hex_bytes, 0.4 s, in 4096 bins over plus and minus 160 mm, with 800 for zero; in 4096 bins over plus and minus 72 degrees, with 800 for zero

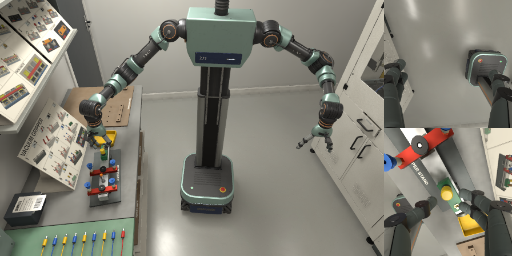R -439 899 872, -4 100 2, -97 -4 24, 34, tips 0 -26 145, 12 25 147, -12 25 146. L 618 908 882, 0 100 0, -100 0 7, 126, tips 0 75 145, 12 -74 147, -12 -74 147. Base. Camera 1046, 1 66 75, 100 -1 0

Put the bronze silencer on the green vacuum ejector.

8068007FE800804809BB88008008008008008008008008008058008028008008000008008008008008008008008008007F37FF7F8
